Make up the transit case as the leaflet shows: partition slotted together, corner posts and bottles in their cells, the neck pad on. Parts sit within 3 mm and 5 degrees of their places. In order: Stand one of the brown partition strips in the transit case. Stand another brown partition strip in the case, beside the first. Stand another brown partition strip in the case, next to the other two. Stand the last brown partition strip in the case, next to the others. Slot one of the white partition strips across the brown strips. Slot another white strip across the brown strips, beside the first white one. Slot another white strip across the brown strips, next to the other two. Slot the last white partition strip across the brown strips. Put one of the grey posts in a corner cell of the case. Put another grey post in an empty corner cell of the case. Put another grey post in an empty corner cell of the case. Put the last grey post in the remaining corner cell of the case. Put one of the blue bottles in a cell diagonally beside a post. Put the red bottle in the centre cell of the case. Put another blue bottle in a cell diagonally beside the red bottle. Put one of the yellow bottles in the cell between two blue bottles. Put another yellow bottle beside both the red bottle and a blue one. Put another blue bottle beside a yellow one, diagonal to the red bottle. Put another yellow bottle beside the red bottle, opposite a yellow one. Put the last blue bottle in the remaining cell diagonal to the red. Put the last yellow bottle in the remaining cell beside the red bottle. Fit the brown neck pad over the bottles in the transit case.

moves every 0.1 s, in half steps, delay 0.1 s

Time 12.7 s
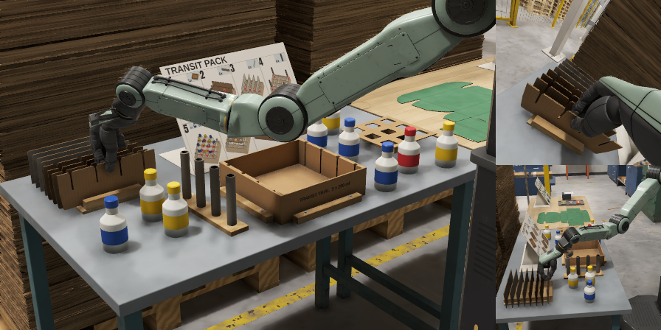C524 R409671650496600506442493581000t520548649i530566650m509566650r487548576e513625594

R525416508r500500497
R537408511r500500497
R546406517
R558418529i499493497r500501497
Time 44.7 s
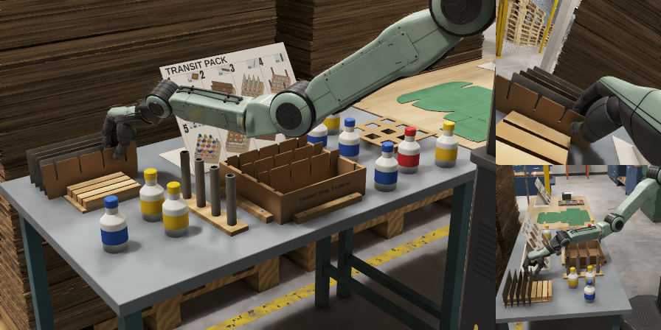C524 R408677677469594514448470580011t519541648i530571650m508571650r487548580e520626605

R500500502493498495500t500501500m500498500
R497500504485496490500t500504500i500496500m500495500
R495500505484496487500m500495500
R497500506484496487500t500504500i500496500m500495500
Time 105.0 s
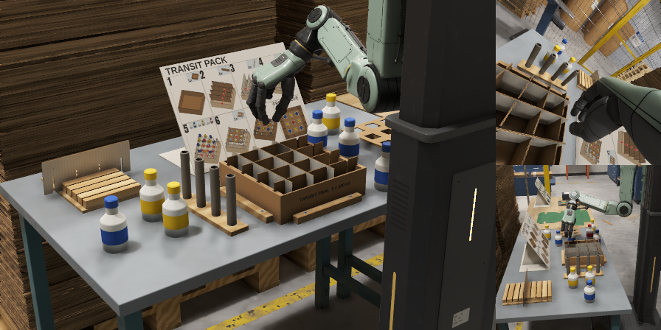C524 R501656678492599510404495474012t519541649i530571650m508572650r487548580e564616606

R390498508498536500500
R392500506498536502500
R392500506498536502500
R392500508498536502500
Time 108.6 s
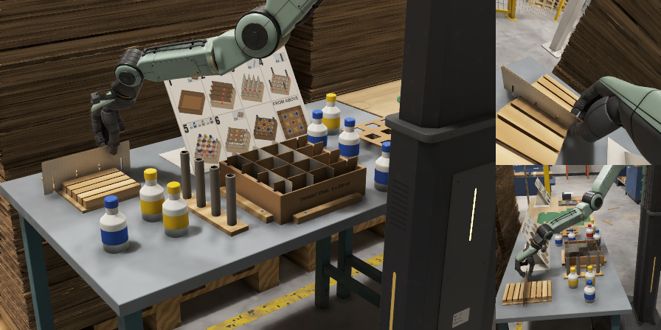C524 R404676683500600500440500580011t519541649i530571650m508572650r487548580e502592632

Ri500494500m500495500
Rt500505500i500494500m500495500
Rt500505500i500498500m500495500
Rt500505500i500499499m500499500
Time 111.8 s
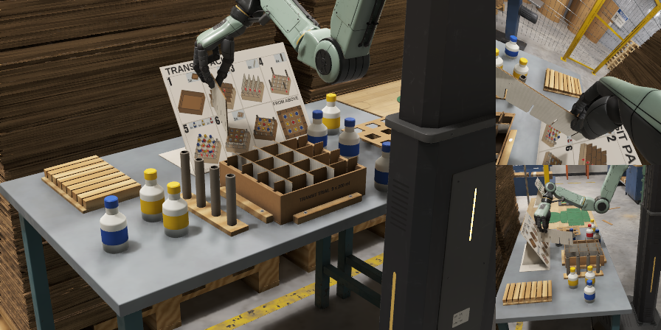C524 R474639700495600500401495484000t519548648i531564650m508565650r486551567e545610638

R515504506
hold
R500500500
hold
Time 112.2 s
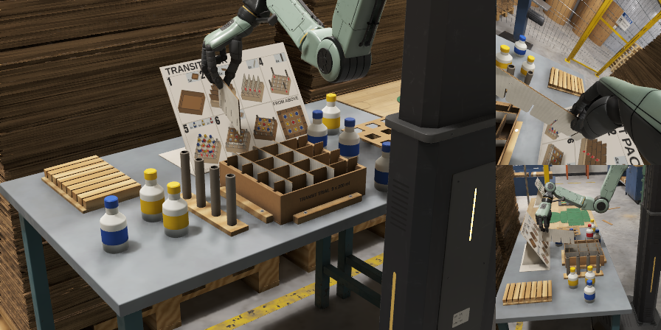C524 R477640701496600500402496481000t519548648i531564650m508565650r486551567e546610640

B498500500
B490500500
B478500500
B466500501
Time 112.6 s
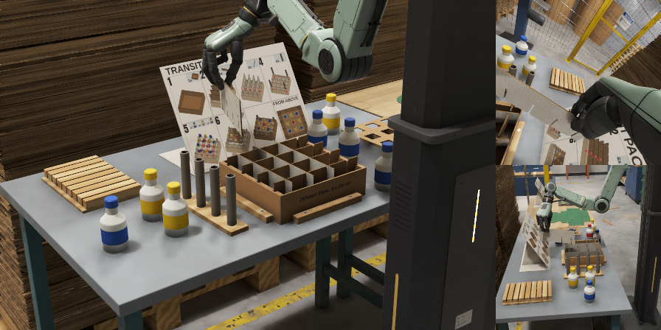C524 R479640698497600499402496481000t519548648i531564650m508565650r486551567e549609636

B457500501
B451500501
Rt503514495 B448500500
B449500500
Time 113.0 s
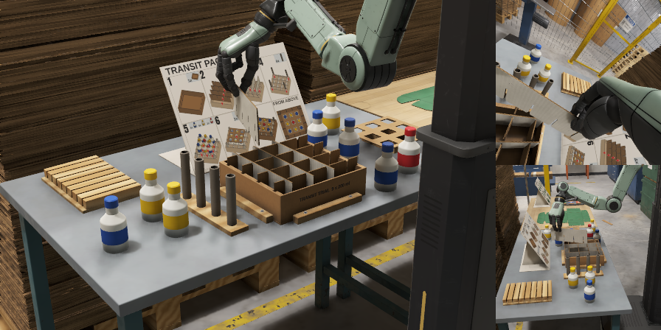C524 R491639679496600500402496481000t519548648i531564650m508565650r486551567e560609618

B453500501
B460500501
B471500500
B483500500
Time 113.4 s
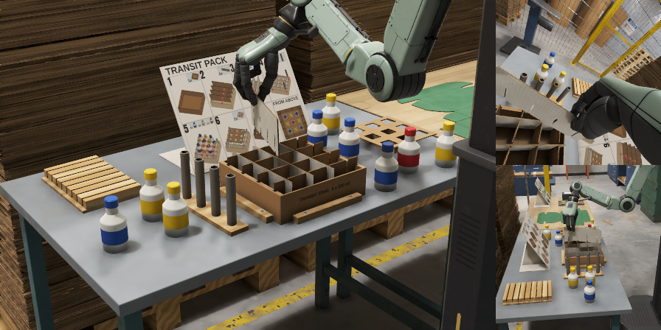C524 R500639663496600500402496481000t520548648i531564650m508565650r486551567e569610602

hold
hold
hold
hold
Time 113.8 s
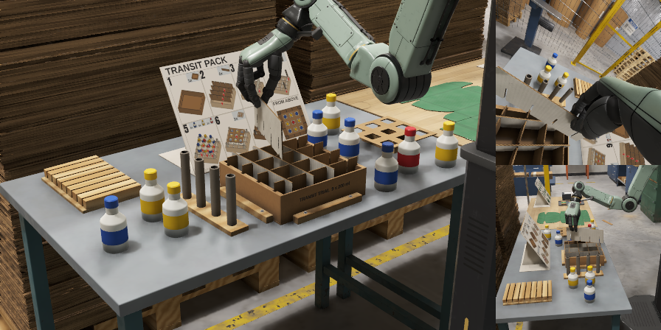C524 R500640663496600500402496481000t520548648i531564650m508565650r486551567e570610601

hold
hold
hold
hold
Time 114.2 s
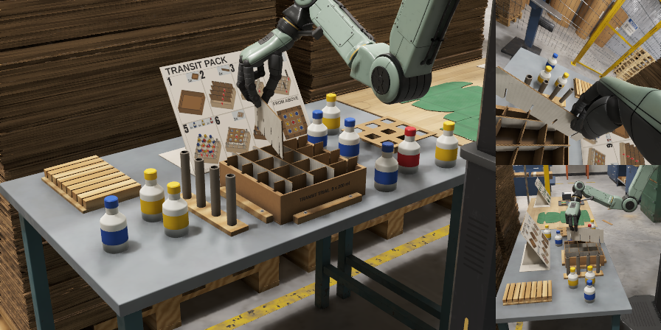C524 R500639662496600500402496481000t520548648i531564650m508565650r486551567e570610601

R516498514500494500500
R538496530500488500500
R558494547500480502500
R570496559498474502500
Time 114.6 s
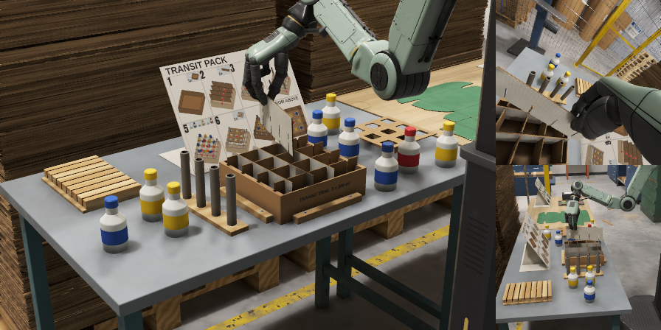C524 R506639667496600500403496474000t520548648i531564650m508565650r486551567e570609604

R575502566498472500500
R576514564498472500500
R565538554500472500500
R550558542500474500500
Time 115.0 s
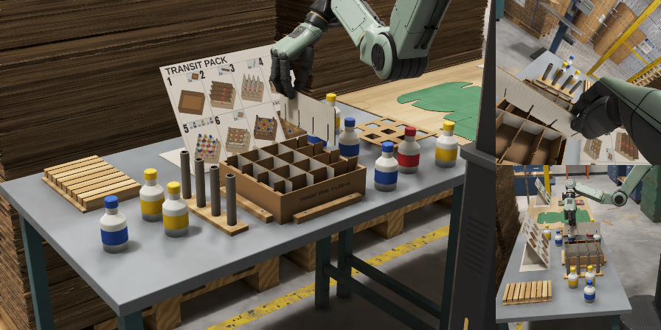C524 R524643682494600497413494452000t520548648i531564650m508565650r486551567e573601621

R534556527500480498500
R522538517500488498500
R509518509500494498500
R502504502
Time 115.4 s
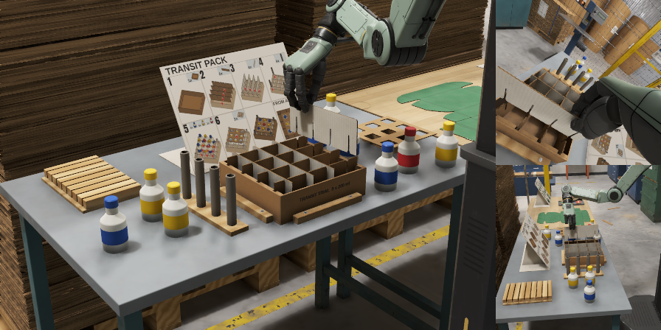C524 R529652686495600496418493443000t520548648i531564650m508565650r486551567e574598626

R500500500502500500500
R500500498
hold
R500502500500502500500
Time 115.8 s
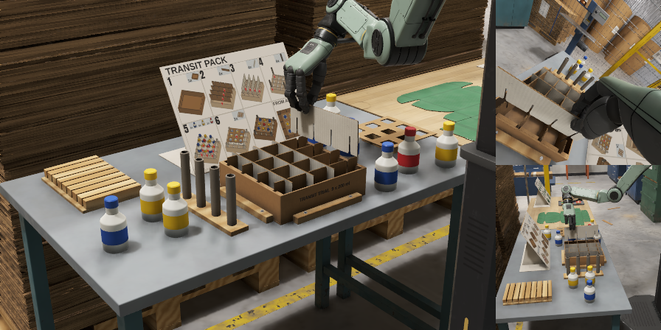C524 R529652686495600496418494442000t520548648i531564650m508565650r486551567e574598627

R500504502502504502500
R500506500501506504500
R502510498503506505500
R505518497505504505500
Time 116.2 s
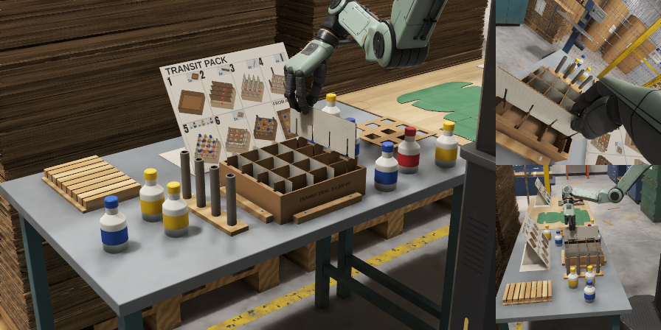C524 R529653686492600498416493446000t520548648i531564650m508565650r486551567e575599625

R503522496505502505500
R500524498503500505500
R500524498
R503514496
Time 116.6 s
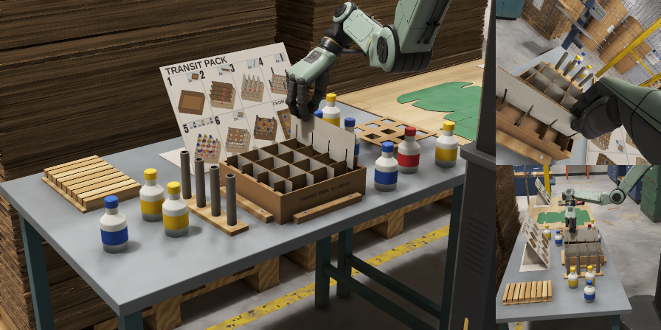C524 R530659686489599501416491446000t520548648i531564650m508565650r486551567e576600623

R505506495
R502510498498500498500
R497518504495500495500
R495524505495500495500
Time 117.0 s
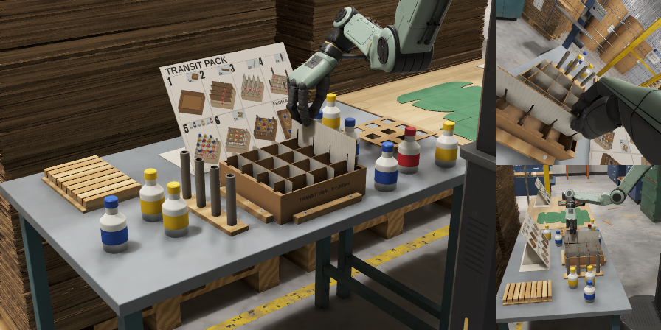C524 R530661686491600499416492446000t520548648i531564650m508565650r486551567e576600624

R495528505496500497500
R497526504498500498500
R500524500
R500526500
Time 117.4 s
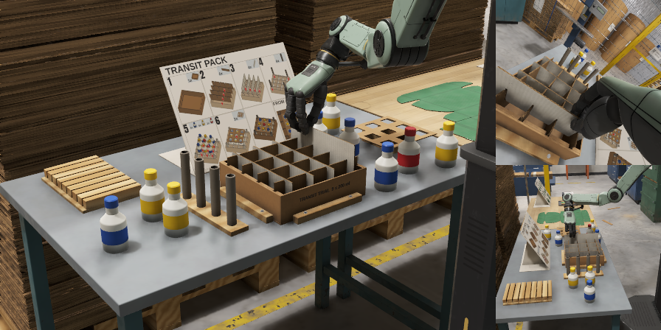C524 R530668686493600497416492446000t520548648i531564650m508565650r486551567e575598627

R500532500
R500536502
R500534500
R500526500t502513496i497491497m499492496
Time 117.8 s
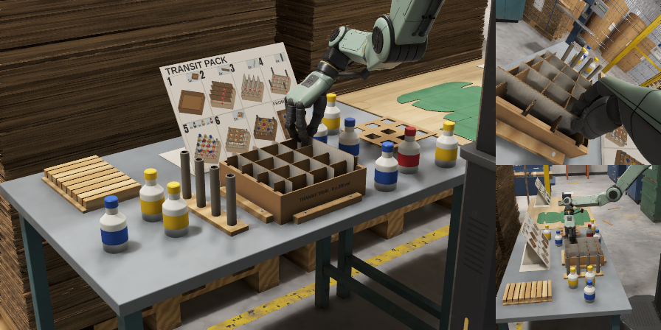C524 R530675686493600497416492446000t520548648i531564650m508565650r486551567e574596629

R500518500
R500508500
hold
hold
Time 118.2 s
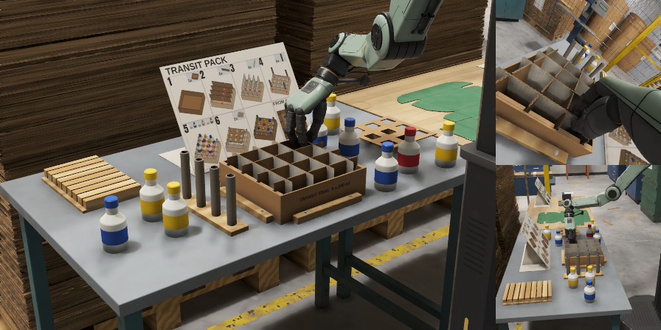C524 R530677686493600497416492446000t519547648i530564650m508565650r486551567e574595630

Rt501507498i499496498m500496498
Rt501500500i501500500m500499500
R500500500t500499500i500501500m500501500
hold
Rt500499500i499501500m500501500
Ri500501500m500501500
Rt500495500i500505500m500505500r500500501
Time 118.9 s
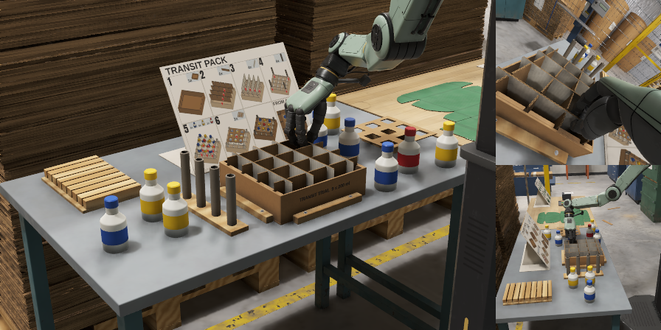C524 R530677686493600497416492446002t519545649i530566650m508567650r486551567e574596629

R500496500t500491500i500510500m500508500r500498506
R498478500t500489500i500512500m500511500r500499506
R494456497500502500500t500488500i500512500m500511500r501499506
R481440489500508500500i500509500m500509500r501499506
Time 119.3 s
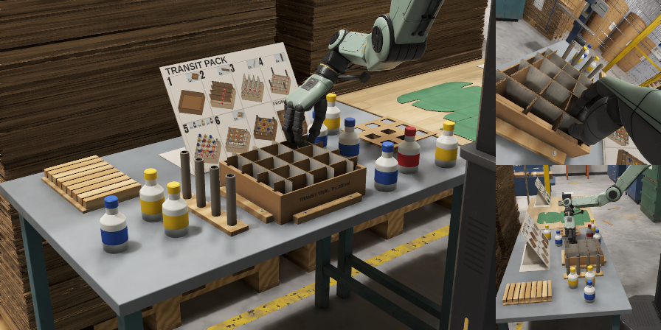C524 R529672687493600497416493447025t519534649i530578650m508578650r486550573e574597627

R468434481500514500500r500499506
R453436473500518498500r500499504
R433446462500524498500
R416462453498526498500
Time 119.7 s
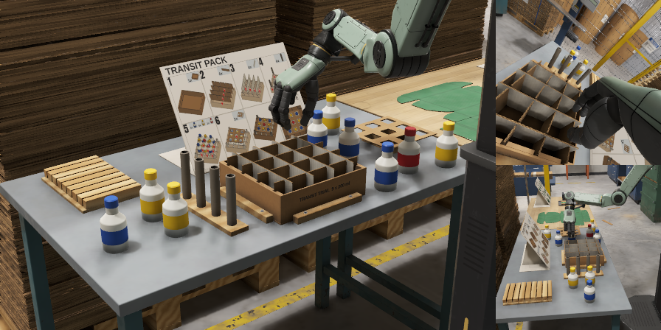C524 R519658681494600499409494459035t519529649i530583650m508583650r487548579e573604616

R404482450498526498500
R401496447500526498500
R401500447500526498500
R403500447500524500500
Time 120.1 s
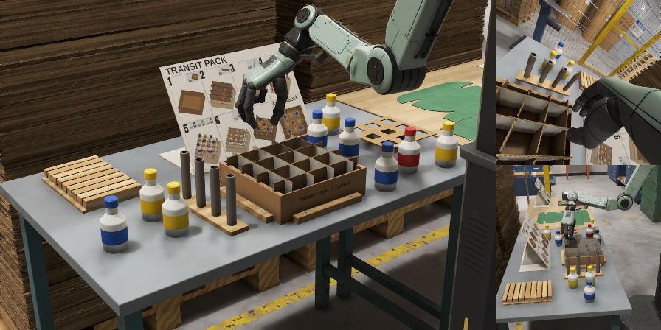C524 R497656670497600500402497478035t519529649i530583650m508583650r487548579e568607606

R403502447500524500500
R403506445500526500500
R401506447500526500500
R402508449500524500500
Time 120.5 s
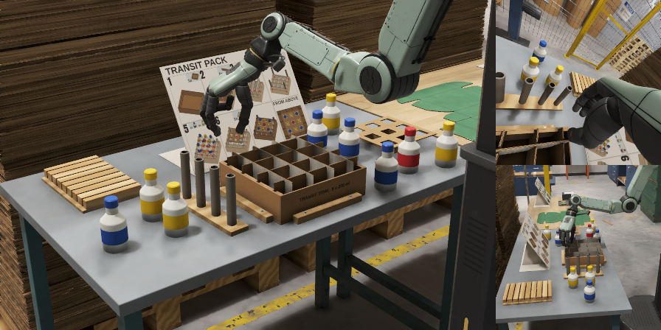C524 R476657658499600500400499497035t519529649i530583650m508583650r487548579e562609599

R404512450500524498500
R416512455502522500500
R438510467502516500500
R463508478500510502500
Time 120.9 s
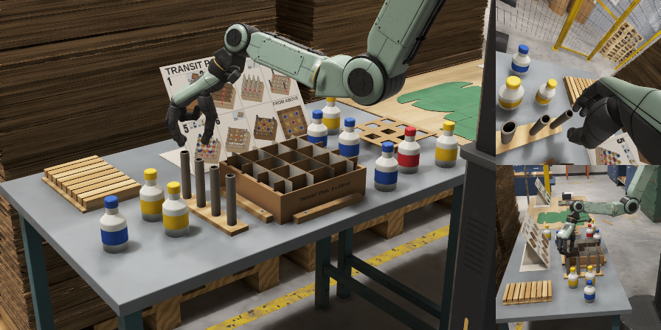C524 R458659649501600500401501513035t519529649i530583650m508583650r487548579e555607595

R485504492500504502500
R498500500
hold
R500500500
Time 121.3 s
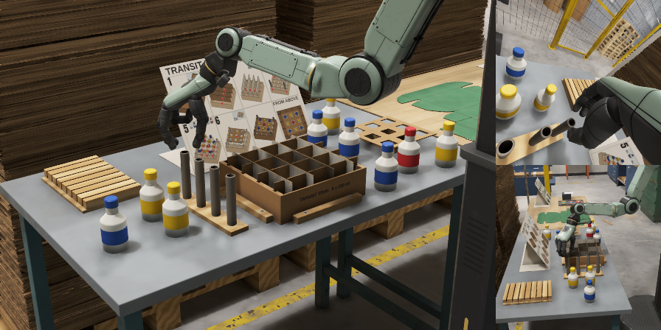C524 R456660648500600500401500515035t519529649i530583650m508583650r487548579e554607595

R500506500t500503500i500496500m500497500
R500518500t500505500i500494500m500495500
R500526500i500494500m500495500
R500528500t500504500i500494500m500495500
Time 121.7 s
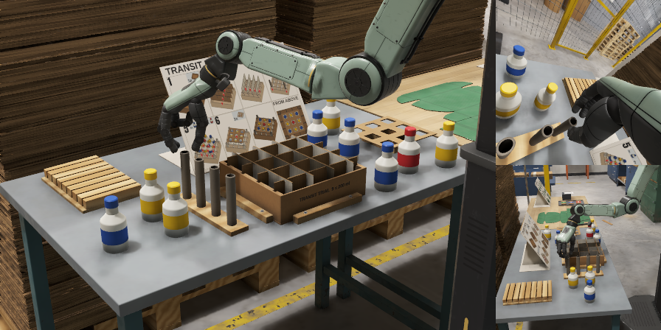C524 R456663648500600500401500515028t519532649i530579650m508580650r487548579e554607595

R502526500t500504500i500494500m500495500
R500524500i500493500m500495500
R500518498t500504500i500493499m500495500
R500508498t500504500i500493499m500495500
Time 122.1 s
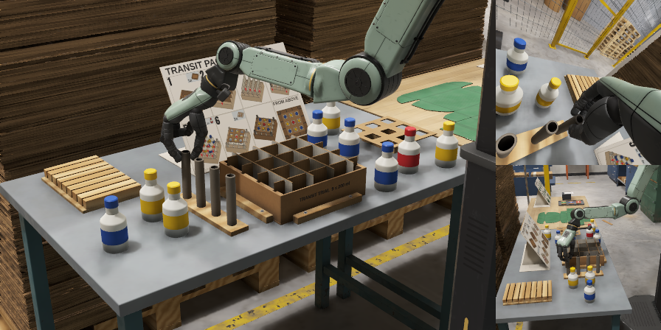C524 R456668648500600500401500515016t519537649i531570650m508573650r487548579e554607595

Rt500499500i500499500m500495500
Rt501505499i500498499m500498499
Rt501512496i499496498m500497497r500500497
Rt501517495i499493498m500495497r500500496
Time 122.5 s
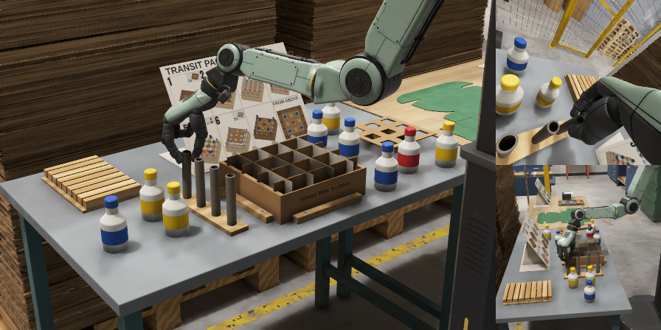C524 R456669648500600500401500515013t520537649i531569650m508571650r487548579e554607595

Rt500510497i499495498m500496498
Rr500500497
Rr500500497
Rt501509498i499495499r500500497
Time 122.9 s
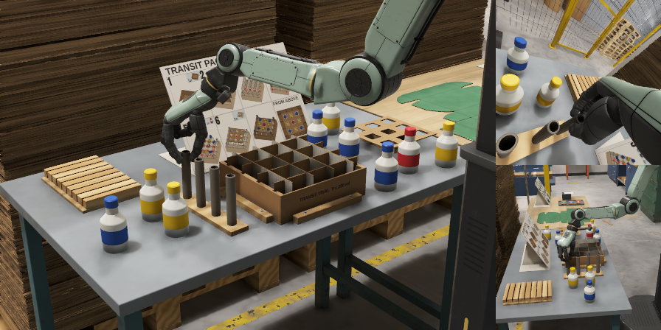C524 R456669648500600500401500515013t519538648i531569650m508572649r487549575e554607595

Rr500501497
Rr500501497
R500492502
R500474502r500501497
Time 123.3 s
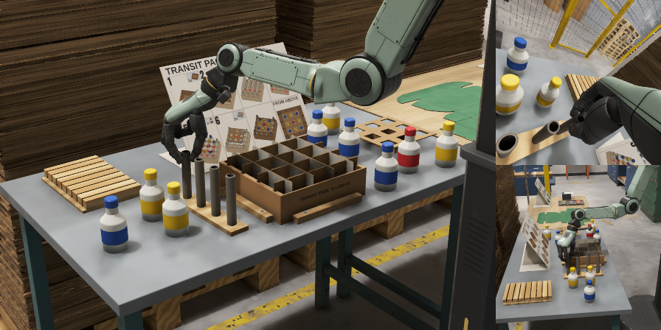C524 R456668648500600500401500515013t520538648i531569650m508572649r487549570e554607595

R503450505
R513430510
R524418516t501510497i499495498r500502499
R531414521t501512497i499494498m499495498
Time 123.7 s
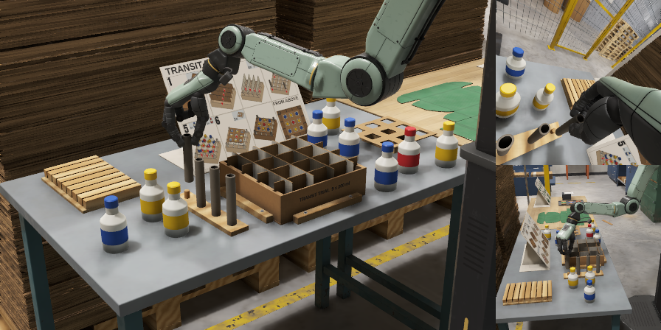C524 R458654650499600500401499515013t520538648i531569650m508572649r487551568e555608595

R542426530t501513496i498493497m499494497
R558452543t501514496
R569478551498498498500
R573502551m500494498
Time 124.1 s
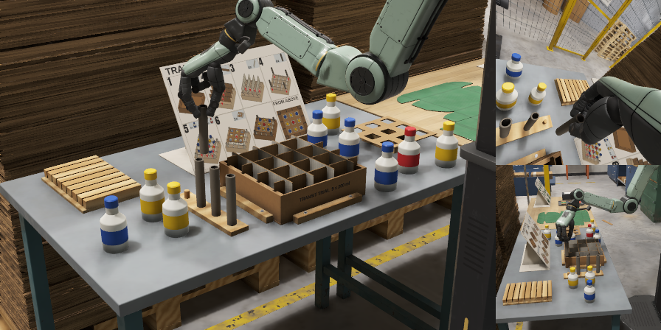C524 R471642658499600500401499514012t520539648i530569650m507571649r487552568e559608599

R564514546
R546516531
R525512520
R509506507
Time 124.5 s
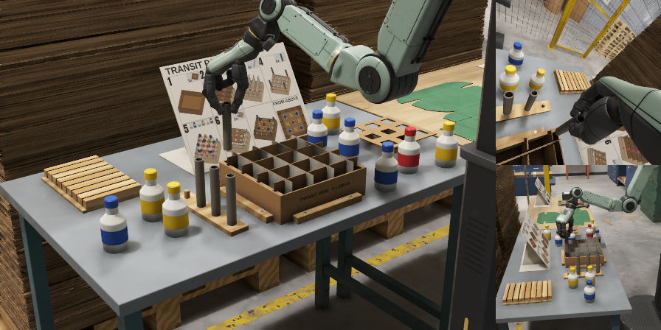C524 R481645666500600500401500514012t520539648i530569650m508571649r487552568e563608600

hold
R500500500
hold
R500504500
R496510501
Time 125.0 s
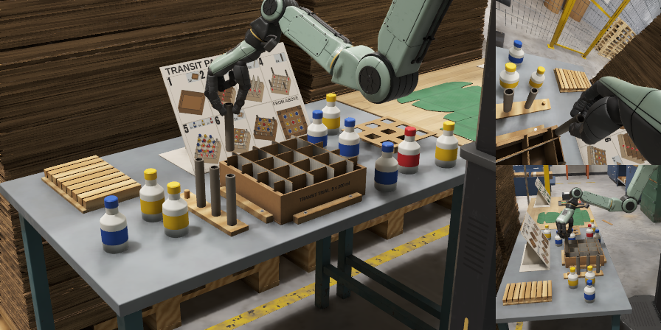C524 R482646666500600500401500514012t520539648i530569650m508571649r487552568e563608600

R494516501
R496518499500498502500
R504518499
R512518498
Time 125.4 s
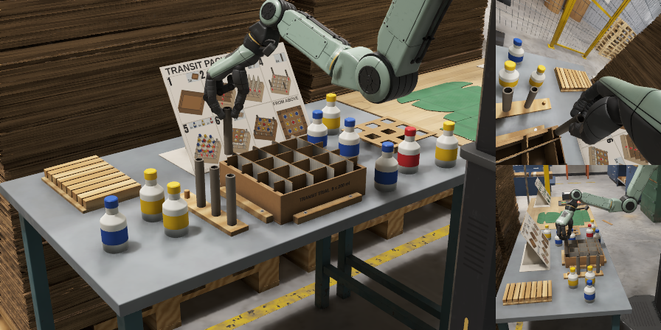C524 R481649666500600500401500513012t520539648i530569650m508571649r487552568e563608600

R512518498
R506522499
R500526500
R498532500502500500500
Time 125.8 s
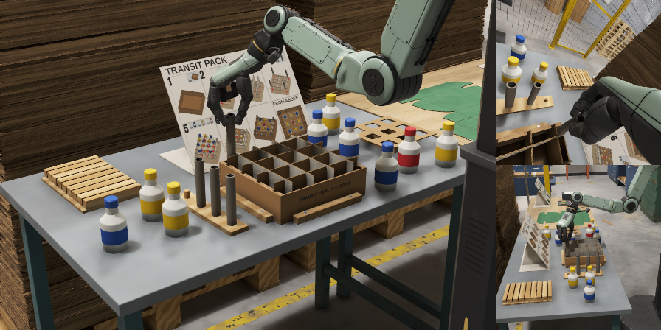C524 R483654666499600500401499513012t520539648i530569650m508571649r487552568e565609599

R496536499
R498542500
R498544502
R498546502
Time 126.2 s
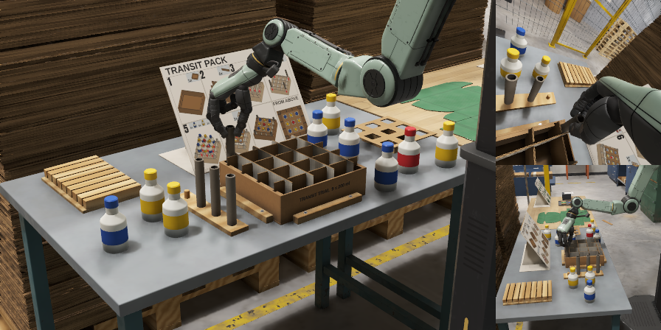C524 R482663666499600500401499513012t520539648i530569650m508571649r487552568e565610598

R498540500
R500530500
R500516498
R500506500
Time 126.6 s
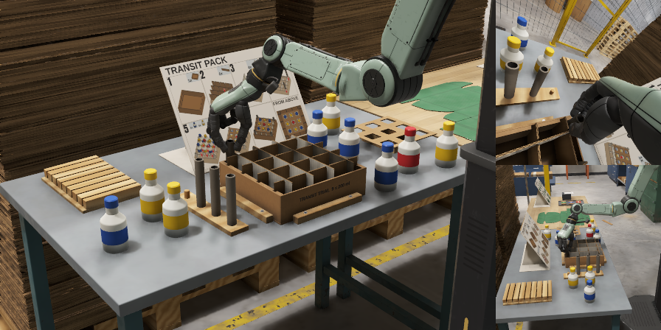C524 R482670666499600500401499513012t520539648i530569650m508571649r487552568e565610598

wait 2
Rt500507498i499496499m500497499
R500504500t500501500i500499500m500499500
Rt500499500i500501500m500501500
hold
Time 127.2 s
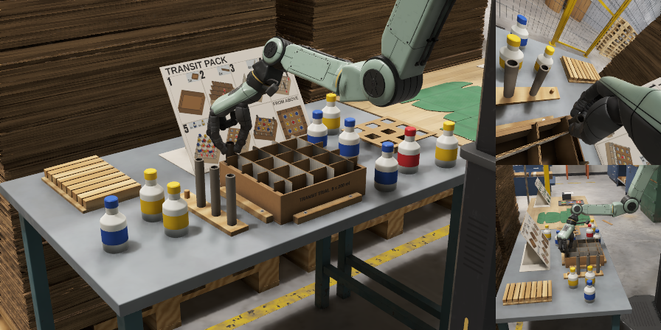C524 R482671666499600501401499513014t519538648i531570650m508572650r487552568e565609598

Rt500499500i500501500m500501500
Ri500501500m500501500
Rt500496500i500505500m500505500
R500496500t500491500i500512500m500510500r500498505
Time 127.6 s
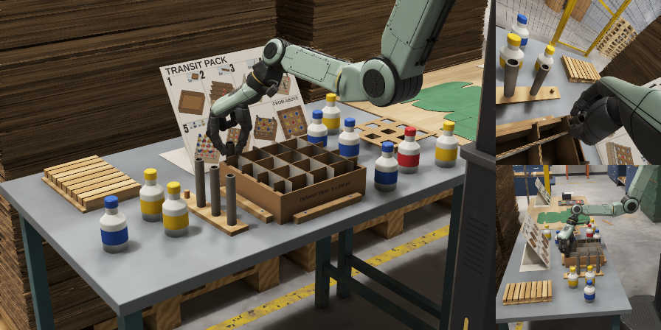C524 R482671666499600500401499513018t519536648i531572650m508574650r487552568e565610598

R500480500t500489500r500497508
R500462500500502500500t500494500i500508500r500497508
R500442498498504500500t501500500r500499506
R495432491498506500500t500502500r500499504
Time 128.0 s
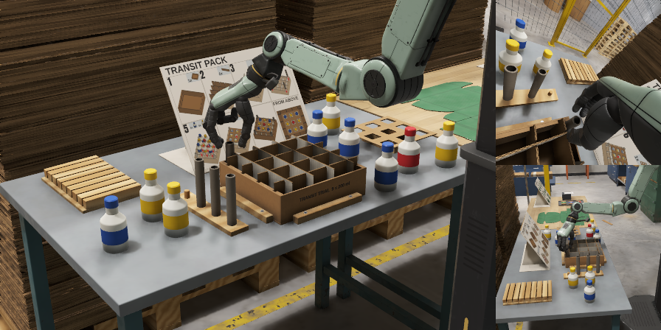C524 R482663666499600500401499515037t519527648i531583650m508583650r487549576e565610598

R479448465500510500500r500500503
R463474434500514498500
R455492419498514498500r500500501
R454500416498514500500
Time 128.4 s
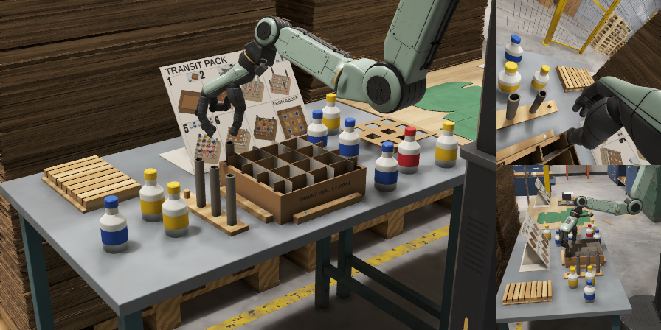C524 R475656653500600500403500524035t519529648i531583650m508583650r487549579e565612591

R457510419500514500500
R462516430500512500500
R472516445500508500500
R479514465500506502500
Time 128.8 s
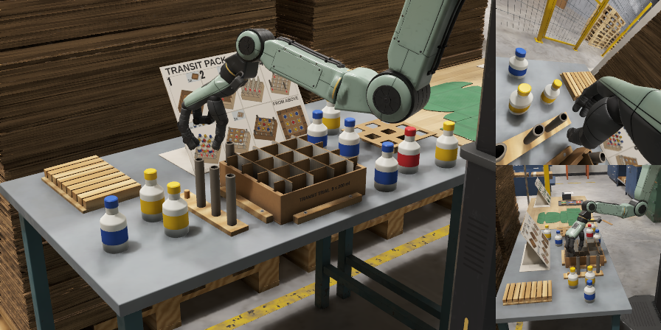C524 R467658639500600500405500532035t519529648i531583650m508583650r487548580e566613585

R490508482
hold
R500500500
hold
